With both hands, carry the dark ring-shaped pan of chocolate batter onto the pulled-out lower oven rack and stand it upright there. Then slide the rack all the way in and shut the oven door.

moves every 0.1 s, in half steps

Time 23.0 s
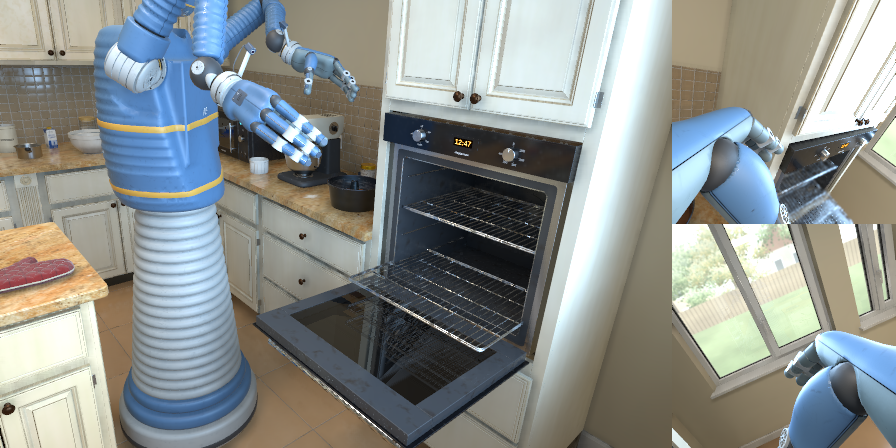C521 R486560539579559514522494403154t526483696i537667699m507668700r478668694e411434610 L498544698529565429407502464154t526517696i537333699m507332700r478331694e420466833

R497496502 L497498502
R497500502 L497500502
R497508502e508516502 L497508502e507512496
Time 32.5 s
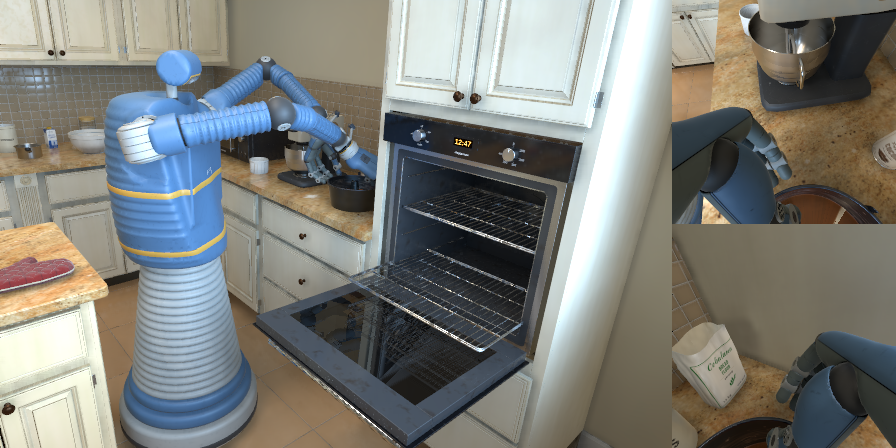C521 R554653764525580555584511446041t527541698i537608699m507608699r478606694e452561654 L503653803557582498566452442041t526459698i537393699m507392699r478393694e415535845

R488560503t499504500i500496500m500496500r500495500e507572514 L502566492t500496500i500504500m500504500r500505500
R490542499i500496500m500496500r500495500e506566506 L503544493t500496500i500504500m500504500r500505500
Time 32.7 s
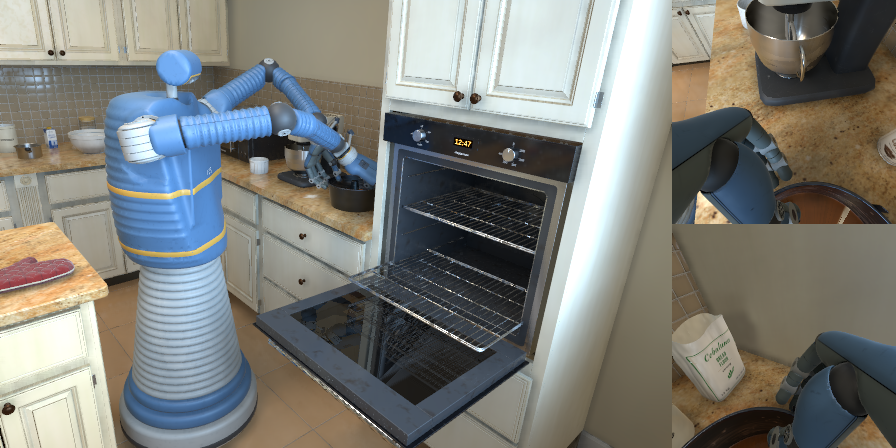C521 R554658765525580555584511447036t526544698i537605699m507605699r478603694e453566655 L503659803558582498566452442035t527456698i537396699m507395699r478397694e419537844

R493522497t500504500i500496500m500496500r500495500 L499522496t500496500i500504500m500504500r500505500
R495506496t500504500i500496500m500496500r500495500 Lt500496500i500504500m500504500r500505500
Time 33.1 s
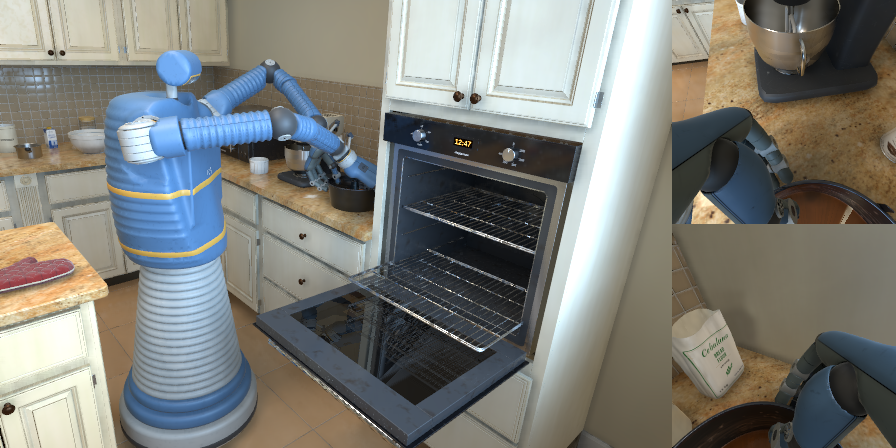C521 R553660765525580555584511446026t526548698i537600699m507600699r478597694e454570654 L504661802557582498566452442026t527452698i537401699m507400699r478403694e420538843

R496496498t500504500i500496500m500496500r500495500 Lt500496500i500504500m500504500r500505500
Rt500504500i500496500m500496500r500495500 Lt500496500i500504500m500504500r500505500
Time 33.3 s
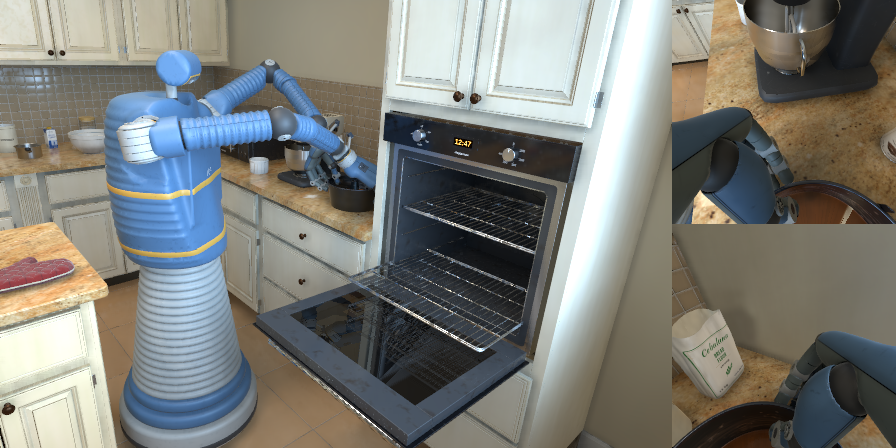C521 R553660765525580555584511446021t527551698i537598699m507598699r478594694e454570654 L504661802557582498566452443021t527449698i537403700m507402699r478406694e420538843

Rt500504500i500496500m500496500r500495500 Lt500496500i500504500m500504500r500505500
Rt500504500i500496500m500496500r500495500 Lt499496500i500504500m500504500r500505500
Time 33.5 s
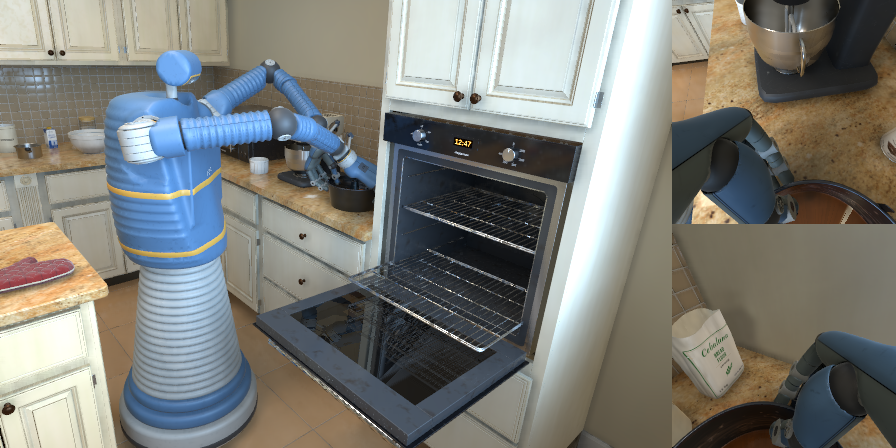C521 R553660765525580555584511446016t527553698i537595700m507595699r478591694e454570654 L504661802557582498566452442016t527447698i537406700m507405699r478409694e420538843

Rt500504500i500496500m500495500r500495500 L496496498t499496500i500504500m500505500r500505500
Rt500504500i500496500m500495500r500495500 Lt500496500i500505500m500505500r500505500
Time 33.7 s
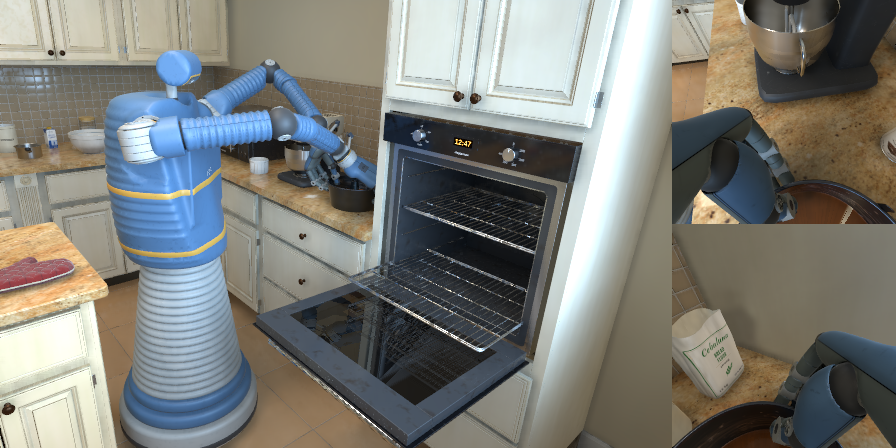C521 R553660765525580555584511446011t527556698i537593700m507592699r478587694e454570654 L504661802557582498566452442011t526444698i537408700m507408699r478413694e420538843

Rt500504500i500495500m500495500 Lt500496500i500505500m500505500
Rt500504500i500495500m500495500 Lt500495500i500505500m500505500
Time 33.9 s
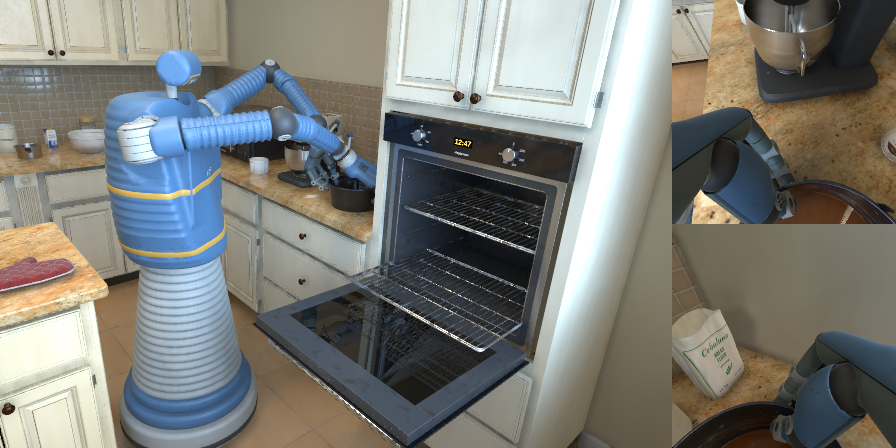C521 R553660765525580555584511446006t527558698i537590700m507589699r478585694e454570654 L503661802557582498566452442005t527442698i537411700m507411700r478415694e420538843

Rt500504500i500495500m500495500 Lt500495500i500505500m500505500
R498492497t499500500i500495500m500496500 L498492497t501494498i500503499m500501499r500501500
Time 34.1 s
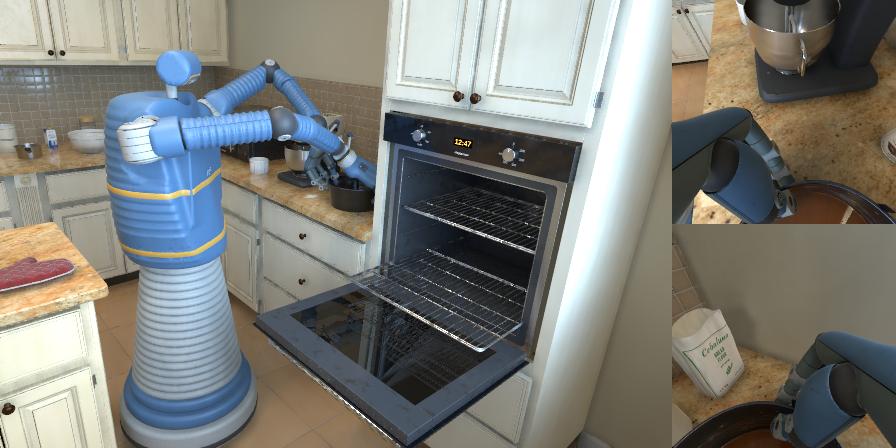C521 R553660765525580555584511446002t527559698i537587700m507586700r478585694e454570654 L503661802557582498566452442004t526442699i537413700m507412700r478415694e420538843

R498486497t501511497i500495498m500498499r500498500 L498486497t503475490i500513494m500506496
R498476497t503529489i500485493m500494496 L498476497t505458481i499522489m501511493
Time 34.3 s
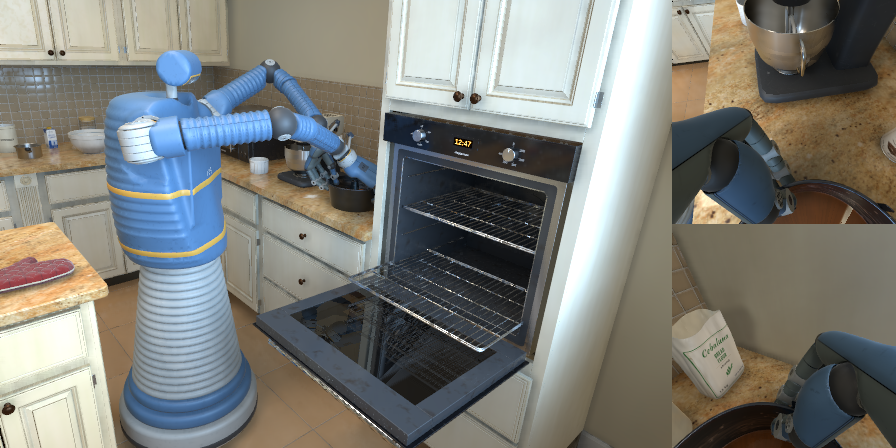C521 R553660765525580555584511446000t526560698i537586700m507585699r478584694e454570654 L504661802557582498567452442000t527439697i537413699m507412699r478416694e420538843

R495464496t506546479i499477488m501490493 L496464498t506454478i499527488m501514493
R497450495t507547478i499474488m501489494 L494448499i499527488m501515493r500501500
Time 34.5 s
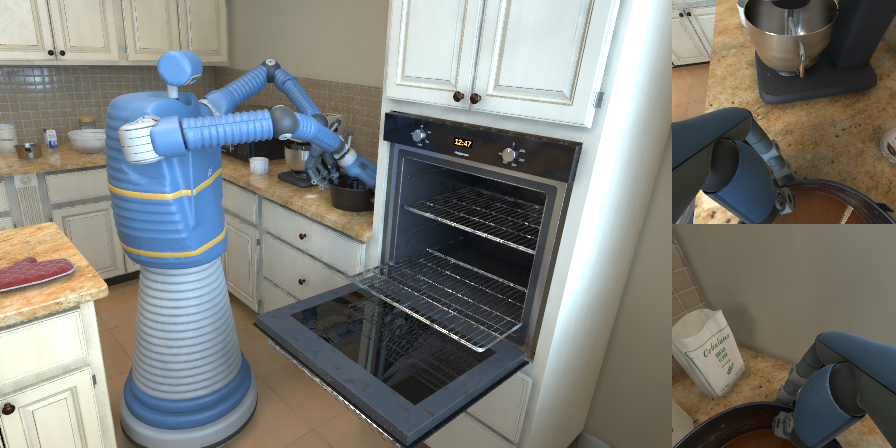C521 R553658765524580555584511446000t526563697i537586699m507585698r478583694e454569654 L504659803556583498567453442000t527437697i541414699m508411699r478416694e420537843

R497438492t507546478i499473488m501488494r500499500 L495438496
R499440491 L495444496
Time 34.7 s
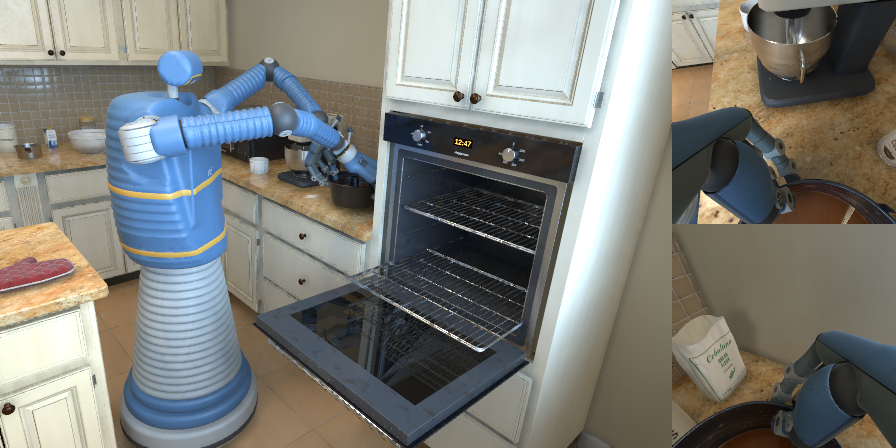C521 R553654765525580555583511446000t529562697i549585699m508583698r478583694e454566653 L503655803556583499568453443000t527438697i547416699m508412699r478417694e418536843

R499456491 L495454496
Rt503547477 L496470498
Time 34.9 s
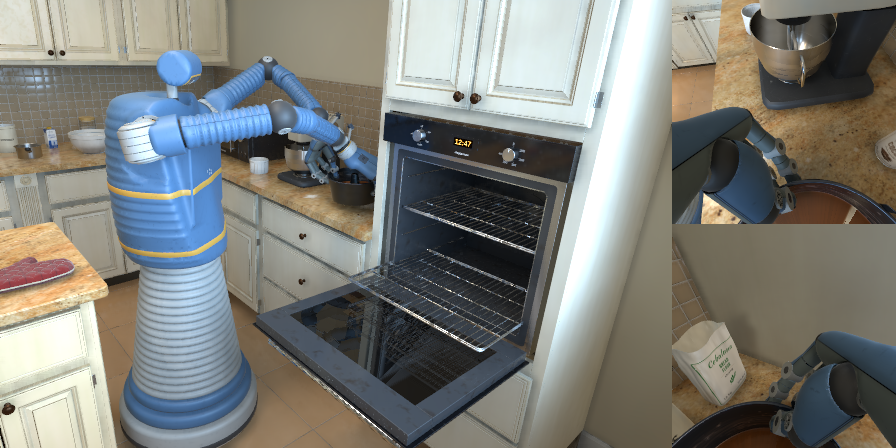C521 R553651765525580554583511445000t530561698i550584699m508583698r478582694e453564653 L503652802556583499568453443000t527438697i547416698m507413699r478417694e417534843

hold
Rt504547477i486473487 Lt507455478i488524488
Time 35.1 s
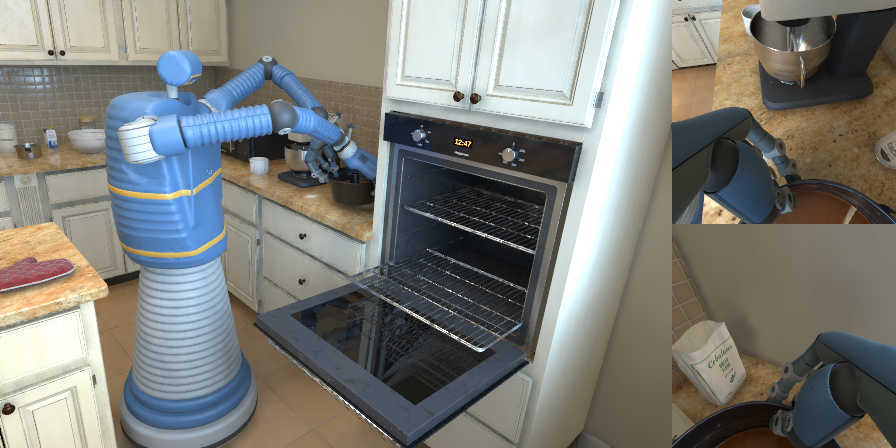C521 R553651765524580555583512446000t529562698i549585699m507583698r478582694e453564653 L503652802556583499568453443000t527438697i547416698m507412699r478417694e417534843

hold
R490486488 L486484493
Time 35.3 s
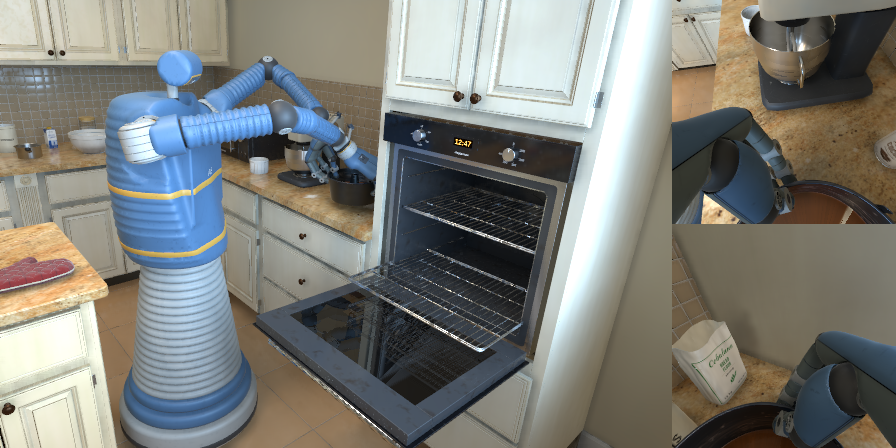C521 R553651765524580555583511446000t525562697i531586699m507584698r478582694e453564653 L503652802556583499568454443000t524438697i539415699m507412699r478417694e417534843

R474482474t510546477i502474488 L471480481
R454478459502502499500 L452476467498504497500t511455479r501507497
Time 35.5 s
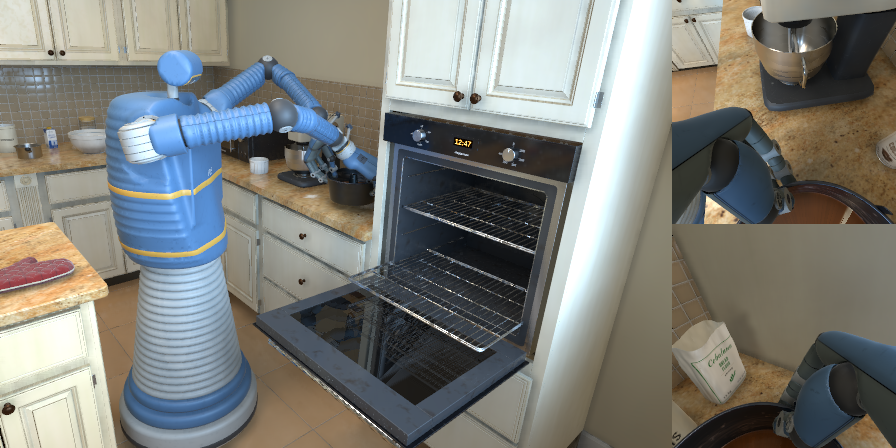C521 R550651763525580555584511446000t525562697i531586699m507584698r478582694e454562651 L501652801556583499568454442000t524438697i539415699m507412699r478417694e417534843

R436472442 L434472450497506495500
R425470425500504500500 L423470433497506495500
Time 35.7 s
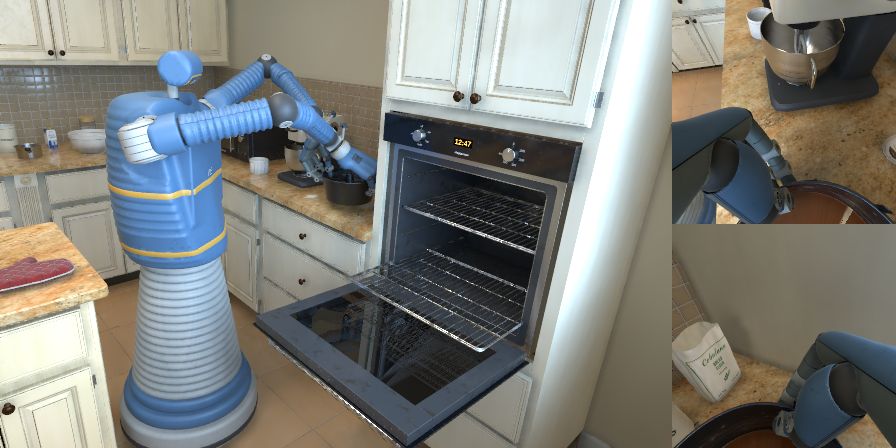C521 R545649759526579555583511445000t525562697i531586699m507584698r478582694e454557646 L496650797556583498566454441000t524438697i539415699m507412699r479419693e416532843

R417470406500504500500 L418470418497506495500t512455478r500503499e500490493
R416474390498504501500 L419472402496506498500
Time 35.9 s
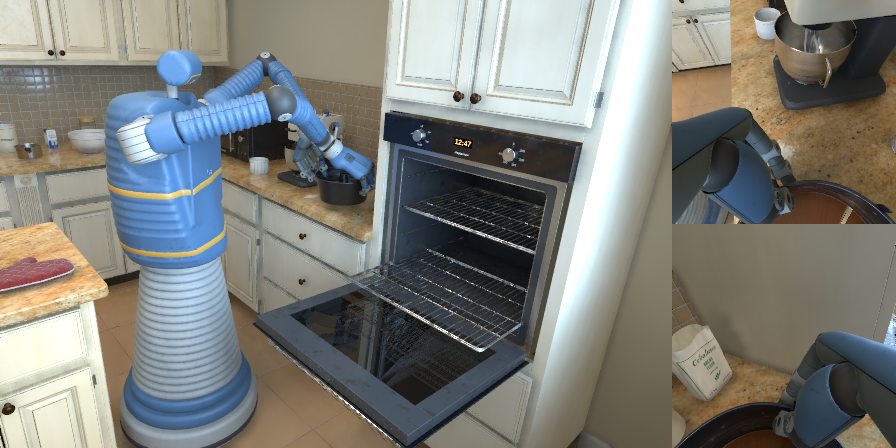C521 R537647751528579555582510444000t525562697i531586699m507584698r478582694e454551639 L489648790557582498565454440000t524438697i539415699m507412699r478419693e416530841

R422476377499506503500 L424474392496508498500
R428478368499506506500e497460397 L432476382494508499500r500501499
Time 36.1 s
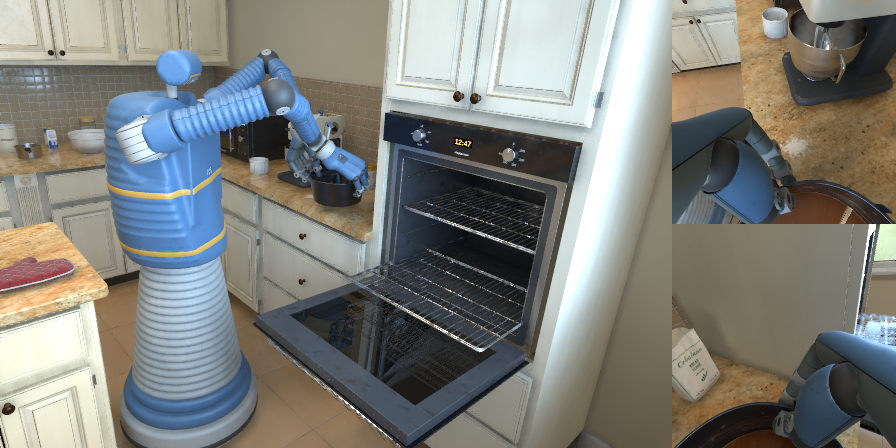C521 R530646740529579554581510442000t525562697i531586699m507584698r478582694e454545630 L483647780557582497564454439000t525438697i539415699m507412699r478419693e419527837

R436482362499506506500 L442480378494508499500
R446484359498506504500 L450482372494508499500
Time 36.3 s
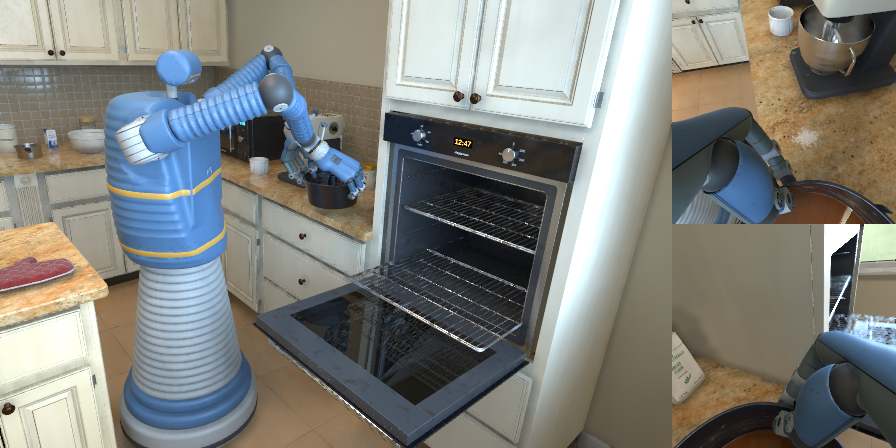C521 R525645728530579554580510441000t525562697i531586699m507584698r478582694e453541620 L478646769557582497563454438000t525438697i539415699m507412699r478418693e424522829

R454488356498506504500 L459486371494510499500t512455478r501504498
R461488353499508503500 L467488369494510499500
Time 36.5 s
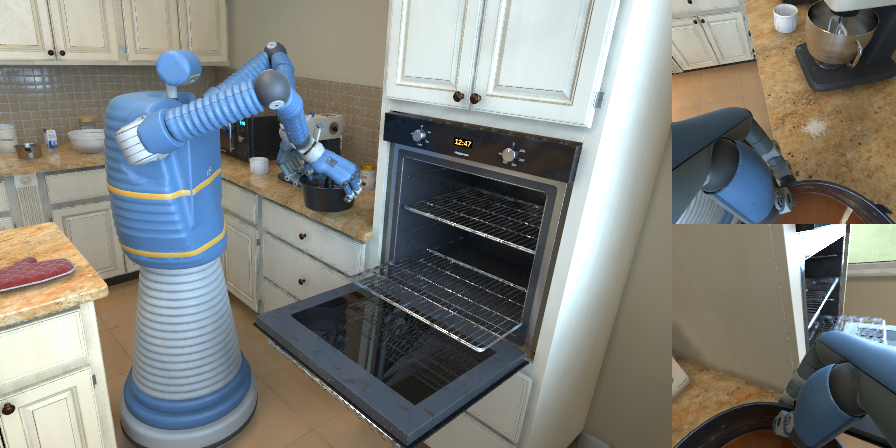C521 R521645716531579553579510439000t525562697i531586699m507584698r478582694e452538610 L475645758557582496562454436000t525438697i539415699m507412699r478419693e429518819

R468492349499508503500e479486384 L476492368493510500500e557492405
R477492348499508503500e475494380 L485492367493510500500
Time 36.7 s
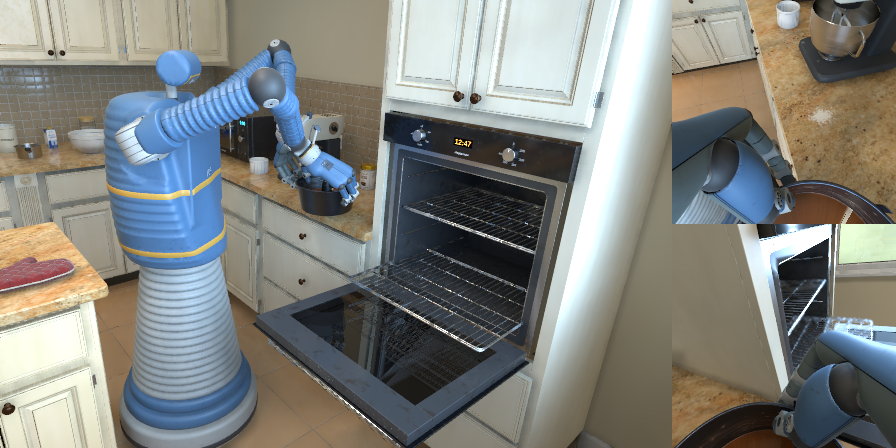C521 R518645703532579553578510438000t525562697i531586699m507584698r478582694e450536600 L473646746556583495560455434000t525438697i539415699m507412699r479419692e435516808

R486498347498508504500t509546478i504473488m501489495 L494496366492510498500
R494500349499508503500 L502500365492510498500
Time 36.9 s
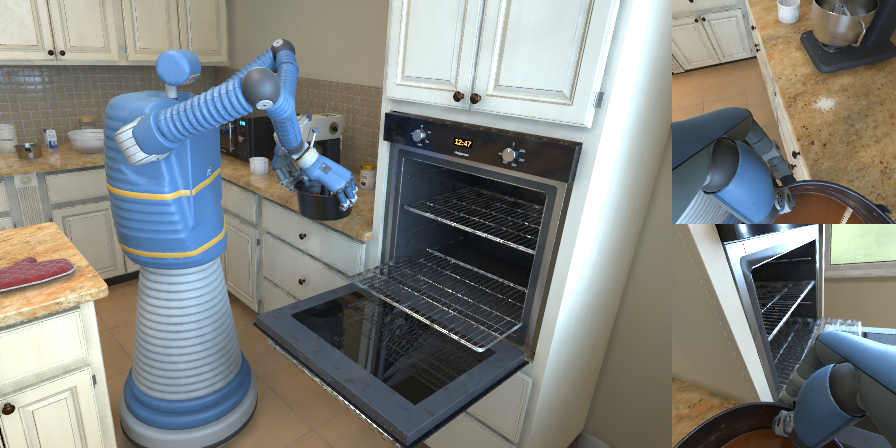C521 R517645690532579552576511436000t527562697i535586699m508584698r478582694e447535589 L474646734556583493559455433000t525438697i539415699m507412699r479419692e440515798

R501502349498508501500 L510502365493510497500t513455478i497527487m501515492
R509504349498508501500 L518504366493512497500
